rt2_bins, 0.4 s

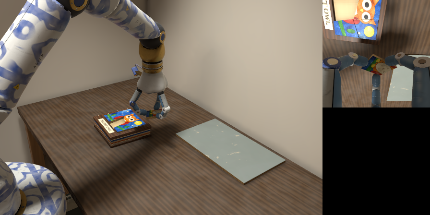R 560 125 98, 3 2 -100, 90 -44 2, 39, tips 0 -26 132, 24 13 133, -24 14 133. Base. Camera 67 -632 596, 50 73 -46, 83 -56 1

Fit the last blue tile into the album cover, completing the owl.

0 87 183 115 126 127 203 212 128 128 128 128 128 128 128 128 128 128 128 128
